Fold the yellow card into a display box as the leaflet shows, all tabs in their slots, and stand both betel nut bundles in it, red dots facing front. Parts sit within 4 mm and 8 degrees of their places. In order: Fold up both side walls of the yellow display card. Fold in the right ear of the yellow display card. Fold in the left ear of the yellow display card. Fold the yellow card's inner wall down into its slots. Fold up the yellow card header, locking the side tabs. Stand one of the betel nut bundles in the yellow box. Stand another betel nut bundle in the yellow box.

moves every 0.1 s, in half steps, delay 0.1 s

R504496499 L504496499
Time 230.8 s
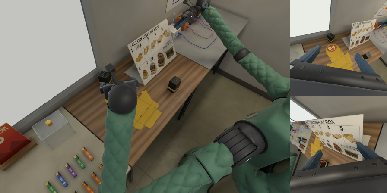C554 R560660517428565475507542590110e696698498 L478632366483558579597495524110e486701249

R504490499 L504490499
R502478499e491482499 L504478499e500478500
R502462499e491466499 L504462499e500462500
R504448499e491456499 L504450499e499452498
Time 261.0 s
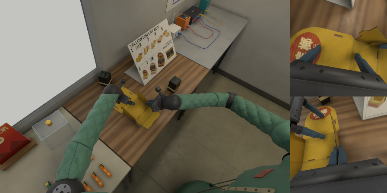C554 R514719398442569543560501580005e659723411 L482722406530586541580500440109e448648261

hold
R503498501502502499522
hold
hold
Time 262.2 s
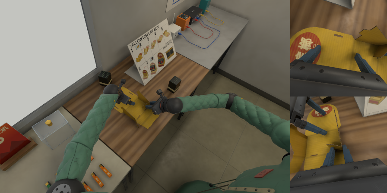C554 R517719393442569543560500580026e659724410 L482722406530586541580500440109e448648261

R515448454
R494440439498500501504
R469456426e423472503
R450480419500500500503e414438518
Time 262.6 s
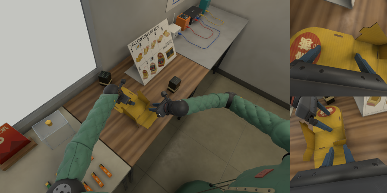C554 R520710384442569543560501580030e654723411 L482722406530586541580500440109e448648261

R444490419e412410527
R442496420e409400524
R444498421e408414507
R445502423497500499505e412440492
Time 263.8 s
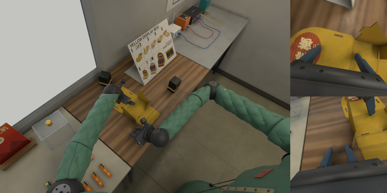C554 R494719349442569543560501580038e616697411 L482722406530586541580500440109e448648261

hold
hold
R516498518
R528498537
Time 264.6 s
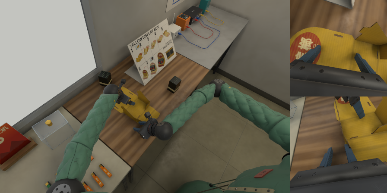C554 R500720359442569543560501580038e625697415 L482722406530586541580500440109e448648261

R491490538
R482492529502500499491e499486504
R477494526e494488502
R478496524500500500488e496494501
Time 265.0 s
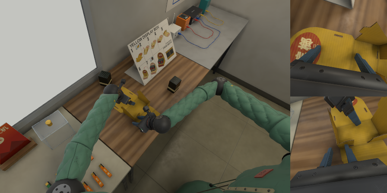C554 R497718367442569543560500580036e629695417 L482722406530586541580500440109e448648261

R484500517
R489500512
R495500506
hold
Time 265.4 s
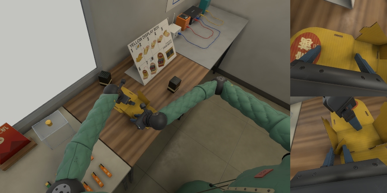C554 R493719370442569543560500580026e628693418 L482722406530586541580500440109e448648261

R500498500501500502482
hold
R502498499
hold
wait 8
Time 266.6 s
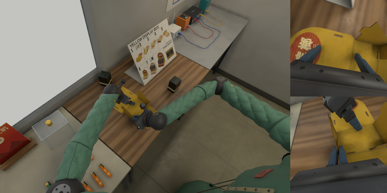C554 R493719370442569543560500580007e628694417 L482722406530586541580500440109e448648261

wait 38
R502498499500500500520
hold
hold
hold
R504498501
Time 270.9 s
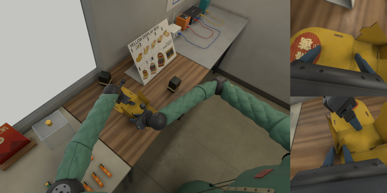C554 R493719370442569543560500580027e628694417 L482722406530586541580500440109e448648261

R512498505
R521498508
R525496499
R526496488
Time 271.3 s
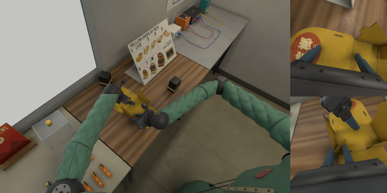C554 R496719371442569543560500580027e630694418 L482722406530586541580500440109e448648261

R524498484
R522498485
R519498486
R514496490
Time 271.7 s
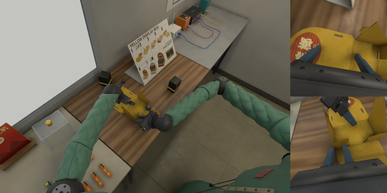C554 R501718368442569543560500580027e632695419 L482722406530586541580500440109e448648261

hold
R504498499
hold
hold
R512482511493500490540
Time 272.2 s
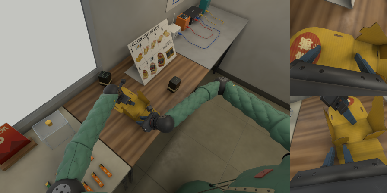C554 R502718367442569543560500580027e633695419 L482722406530586541580500440109e448648261

R523466526485498479540e511466515
R529456547482498476540e524456522
R531460566482500476540e532460523
R525468580485500479532
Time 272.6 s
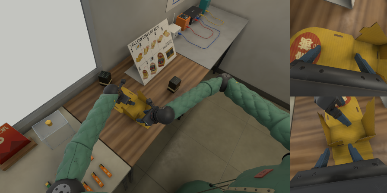C554 R506713372451579537559500580067e635689422 L482722406530586541580500440109e448648261

R517486581490500486500
R502498568494500494500
R491508551
R489524526
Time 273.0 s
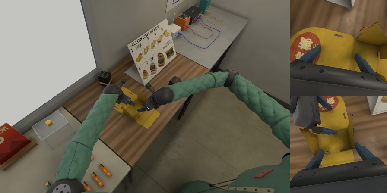C554 R509709389460587529559500580099e643684426 L482722406530586541580500440109e448648261

R494534508
R496528495
R498514488
R507502481
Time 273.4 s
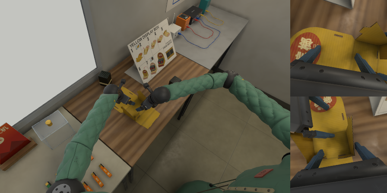C554 R507715392460587529559500580099e643686425 L482722406530586541580500440109e448648261

R512500477
R510498484
R505492496
R503470503
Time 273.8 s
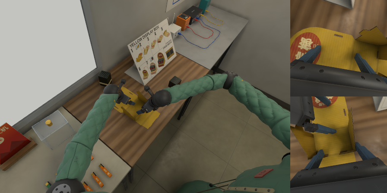C554 R508716388460587530559500580099e643687424 L482722406530586541580500440109e448648261

R504452501500498500486
R509464474503484501500
R512486444504470505472
R514494431502464508500
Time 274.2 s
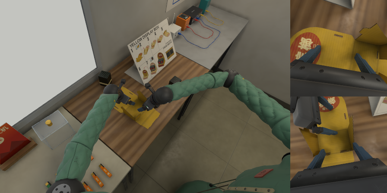C554 R509709387458586528555500583085e643684425 L482722406530586541580500440109e448648261

R514494429502462506486e511504501
R514494429502462506500e509500501
R513494433502464506493
R514498445500464506500
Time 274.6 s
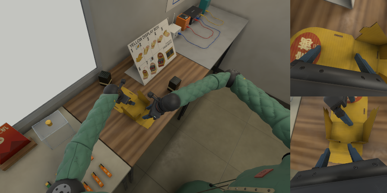C554 R511708371448584517530500595057e645685426 L482722406530586541580500440109e448648261

R519504459499462504500
R523508478499462503500
R524512495500462500496
R523514499500462500500
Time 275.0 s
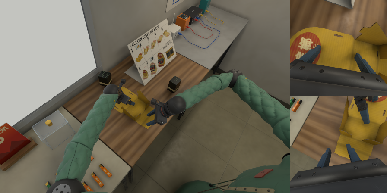C554 R515709362443582502503500600050e651686427 L482722406530586541580500440109e448648261

R525514501498462501500
R525512501498462501500
R525512501500464500496
R525512499500464500500
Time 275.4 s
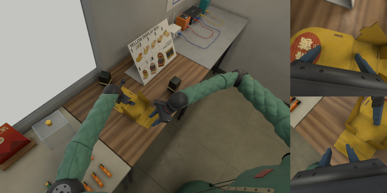C554 R520713362444582485474500596046e660686428 L482722406530586541580500440109e448648261

R525514501500462500500e526498502
R525514501500462500500e521498502
R525512501499462498496e515498502
R528512502499462498500
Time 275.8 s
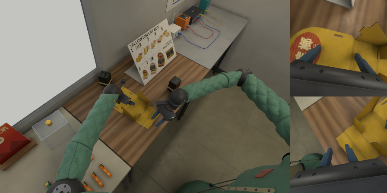C554 R525716362451582470448499585042e666685429 L482722406530586541580500440109e448648261

R527512500500462500500
R527512500498462501500
R524512503498466501500
R515514502500480500500
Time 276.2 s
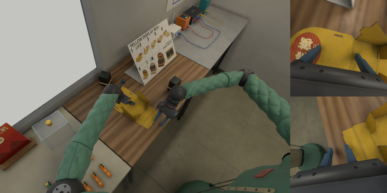C554 R531719362462582457425500567038e669686429 L482722406530586541580500440109e448648261

R504514501
R497512503
R497508503
R498504501
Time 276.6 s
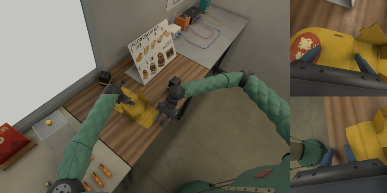C554 R532722363466582454420500560038e670687429 L482722406530586541580500440109e448648261

hold
hold
R493502504502498499500
R488500508
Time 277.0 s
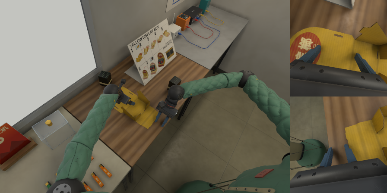C554 R532722363466582454420500560037e670687429 L482722406530586541580500440109e448648261

R489496505
R494490502
R493484504
R493480504
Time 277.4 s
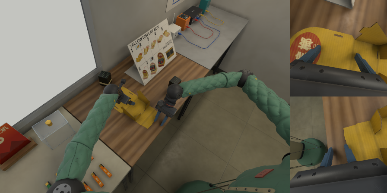C554 R531721364467582454419501559036e668687429 L482722406530586541580500440109e448648261

R491478505
R488478508
R486478509
R489482505
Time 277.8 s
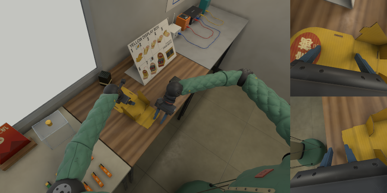C554 R529717366467582454419500559038e667685429 L482722406530586541580500440109e448648261

R506496494
R522516485
R521528487
R507528496
